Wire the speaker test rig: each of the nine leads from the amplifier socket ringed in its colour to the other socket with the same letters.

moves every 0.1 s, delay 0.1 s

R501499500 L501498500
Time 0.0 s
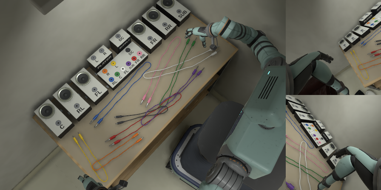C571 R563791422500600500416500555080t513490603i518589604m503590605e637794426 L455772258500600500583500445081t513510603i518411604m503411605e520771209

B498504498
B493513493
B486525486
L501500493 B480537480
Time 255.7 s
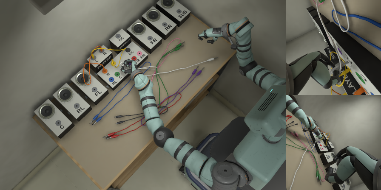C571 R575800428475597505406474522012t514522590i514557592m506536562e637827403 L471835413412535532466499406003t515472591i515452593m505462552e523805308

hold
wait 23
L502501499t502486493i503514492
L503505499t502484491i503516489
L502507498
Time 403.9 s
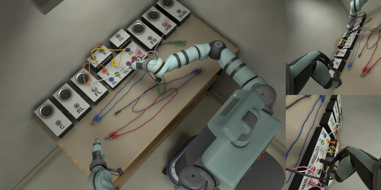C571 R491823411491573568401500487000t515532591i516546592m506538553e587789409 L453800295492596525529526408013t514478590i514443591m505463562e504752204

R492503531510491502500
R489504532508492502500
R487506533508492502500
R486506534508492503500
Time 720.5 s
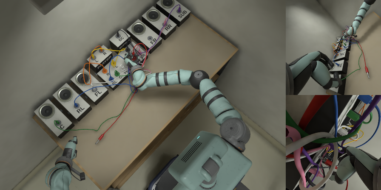C571 R487835430529525593405494531002t513528591i516548593m506538553e567800376 L428800298501597526496526404013t514478590i514443591m505463562e446757195

hold
hold
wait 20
R502501500
R502503500499500500500
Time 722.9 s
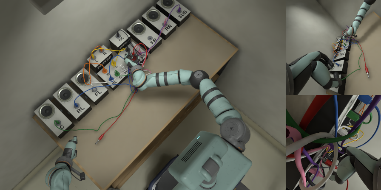C571 R487835430528525593405494531002t513527591i516548592m506538553e567800376 L428800298501597526496526404013t514478590i514443591m505463562e446757195

R501505500494499501500
R501505500489499501500e500493502
R502505501486499502500
R502506501485499502500
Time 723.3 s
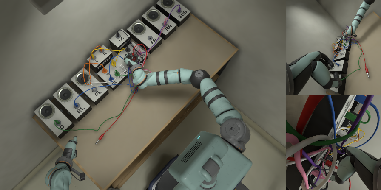C571 R487837430527536589405496531002t512528591i516548592m506538553e567799376 L428800298501597526496526404013t514478590i514443591m505463562e446757195

R502507501486499502500
R502506502488500502500
R502505502493500501500
R502503502
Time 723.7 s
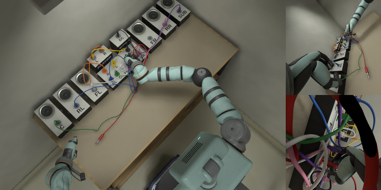C571 R487839430526552581405499531003t512527591i516547592m506538553e569797377 L428800298501597526496526404013t514478590i514443591m505463562e446757195

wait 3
R501500501i502487492
R501499500t503512495i501490494m500500501
Rt502506497i500498497m500499505
R502499500t502499500i498505499m500499507
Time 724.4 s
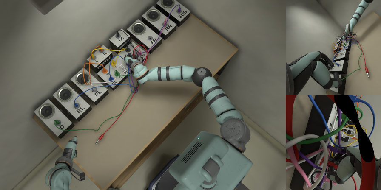C571 R487839430525553581405499531003t513527591i518547592m506538553e569796378 L428800298501597526496526404013t514478590i514443591m505463562e446757195

R503496500t501498500i494507499m500500505
R504491501i497508500m499500505
R504489501t501498499i497506500m499500504
R504489500
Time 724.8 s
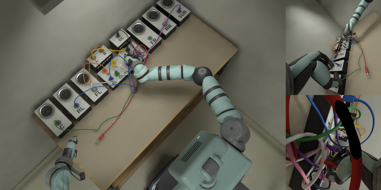C571 R487838430526553581405499531008t514525591i515554591m506537559e570796378 L427800298501597526496526404013t514478590i514443591m505463562e446757195

R504492500i499500500
Rt500500501i500498500
R501498499t499501501
Rm501500500
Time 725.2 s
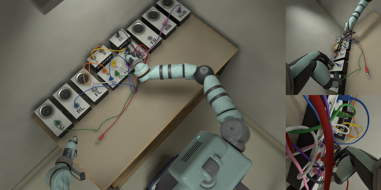C571 R488835430525553581405499531010t515524590i514556592m505536562e571794379 L428800298501597526496526404013t514478590i514443591m505463562e446757195

hold
Rt500503500i500496500
Rt500504500i500495500
hold
Ri500495500m499500500
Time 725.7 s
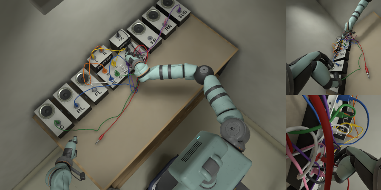C571 R488835430525553581405499531005t514527591i515552592m506536562e571794379 L428800298501597526496526404013t514478590i514443591m505463562e446757195

Rt500502500i500495500
Ri500495500
Rt500503500i500499500
Rt500504500i500501500
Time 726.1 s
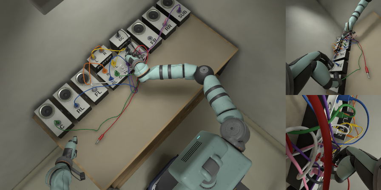C571 R488835430525553581405499531000t514529591i515547592m505536562e571794379 L428800298501597526496526404013t514478590i514443591m505463562e446757195

Rt500502499
Rt501502498i501495498
Rt501504497i501492497m500500497
hold
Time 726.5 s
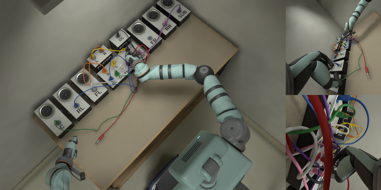C571 R488835430525553581405499531000t514531590i515548592m505536562e571794379 L428800298501597526496526404013t514478590i514443591m505463562e446757195

hold
Rt501505497i502493496m500500497
Rt501507497i502492496
Rt501508496i502491495m500500497
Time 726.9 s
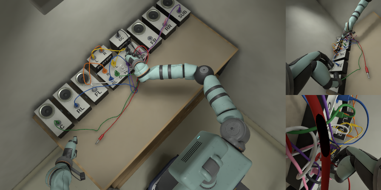C571 R488835430525553581405499531000t515531590i516546592m505536558e571794379 L428800298501597526496526404013t514478590i514443591m505463562e446757195

Rt501509496i501490494m500500497
Rt501510495i500489493
R501503499t501515491i500486490m500500498
R501503500t504521486i505480484m500501498
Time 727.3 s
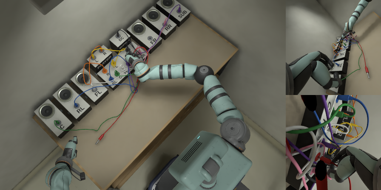C571 R488835430525553581405499531000t515532589i516545591m505536555e571794379 L428800298501597526496526404013t514478590i514443591m505463562e446757195

R501505500i505480484
R501508500
R501511500
R500513500m500500499
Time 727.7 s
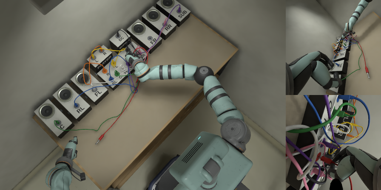C571 R488836431525553581405498531000t515534588i516545591m505538553e571795379 L428800298501596526496526404013t514478590i514443591m505463562e446757195

R500515499t504518489
R500516497t504518487i504481485
R499515497i505481485
Rt505519486i505480484
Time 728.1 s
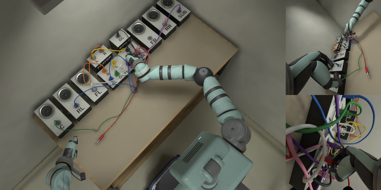C571 R488839431525553581405498531000t514536589i516542591m505538552e570796378 L428800298501597526496526404013t514478590i514443591m505463562e446757195

R500507496
Rt505520485i505480483
hold
R500506497t505518486i505482484m500500501
R500504498t503508495i502493493m500499504
R501502498t502494500i499508499m500499508
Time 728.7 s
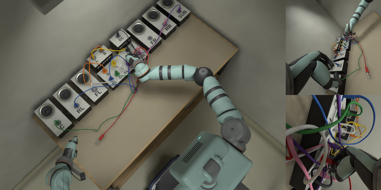C571 R488839431525553581405498531000t513536589i516542591m505537553e570796378 L428800298501597526496526404013t514478590i514443591m505463562e446757195

R501500499500500500500t501486501i498515500m500499506
R501499500t501484502i498515501m500500505
Rt501486502i498513501m500500504
R502498500t500495500i499508500m500501507
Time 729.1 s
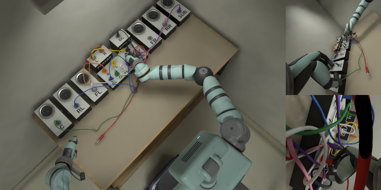C571 R488839431525554581405498531010t514523590i514556591m505536558e571796378 L428800298501597526496526404013t514478590i514443591m505463562e446757195

Rt500501500i499505500
Ri500502500m500502506
hold
Ri500499500
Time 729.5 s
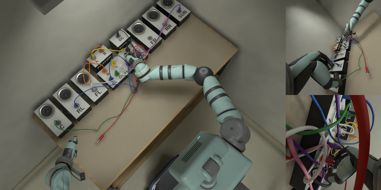C571 R488838431525554581405498531015t514522591i514562591m505536563e571796378 L428800298501597526496526404013t514478590i514443591m505463562e446757195

Ri500498500m500502503
Ri500497501m500502502
Ri500496501
hold
Ri500497500
R501497501m499501502
R501494501i500498499m499501501
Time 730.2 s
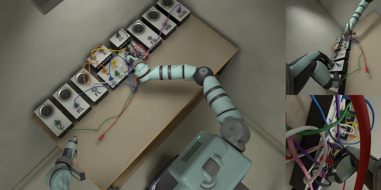C571 R488838431525553581405498531012t514522591i514557592m506537563e571796378 L428800298501597526496526404013t514478590i514443591m505463562e446757195

R501491501
R501487498i500500499e498492501
R500483495
R499479493i500501500m500500499
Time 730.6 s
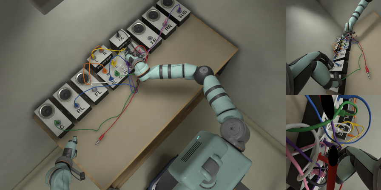C571 R488835431525553581405498531012t514522591i514556591m505537564e571794379 L428800298501597526496526404013t514478590i514443591m505463562e446757195

R498477491
R496476488499500501500
R495478485497501501500m500499499
R493483480494501502500
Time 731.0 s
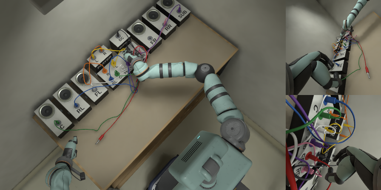C571 R486826427525554580405498531012t514522591i514557591m505537563e571790380 L428800298501597526496526404013t514478590i514443591m505463562e446757195

R491487473490502504500
R490490468486503505500e488495497
R489493466484503505500e487495496
R488494465483503506500
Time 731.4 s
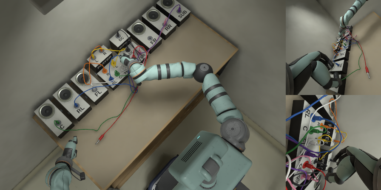C571 R482821415524566571406498534012t514522591i514557591m505537562e568788379 L428800298501597526496526404013t514478590i514443591m505463562e446757195

R489494464483503506500
R489495465483503506500
R489495466483503507500
R489499465484503508500
